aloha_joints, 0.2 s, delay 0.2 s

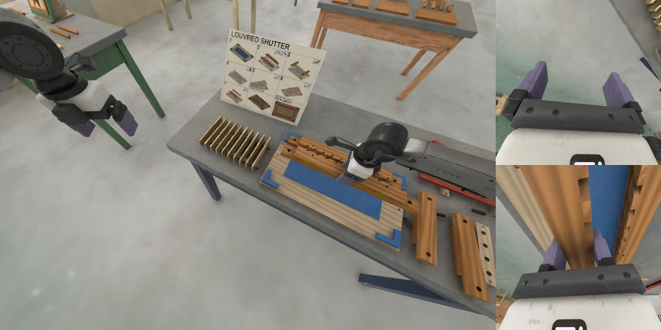R joints 97 64 -106 114 -91 79 -11, 461 -330 94, 1 2 -100, 87 -49 0, 44. L joints 117 56 -102 101 107 -97 45, 499 324 289, -1 0 -100, 0 -100 0, 94. Torso joints 308. Base. Head -1 61. Camera 224 0 587, 49 -1 -87, -2 -100 0
[2.042, 0.981, -1.786, 1.771, 1.862, -1.698, 0.783, 1.00, 1.684, 1.117, -1.845, 1.990, -1.594, 1.375, -0.192, 0.47, 0.308, 0.000, 0.000, 0.000, -0.017, 1.059]

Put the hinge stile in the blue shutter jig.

[2.041, 0.976, -1.785, 1.766, 1.861, -1.695, 0.782, 1.00, 1.687, 1.115, -1.843, 1.984, -1.592, 1.378, -0.197, 0.35, 0.308, -0.032, 0.018, -0.002, -0.017, 1.059]
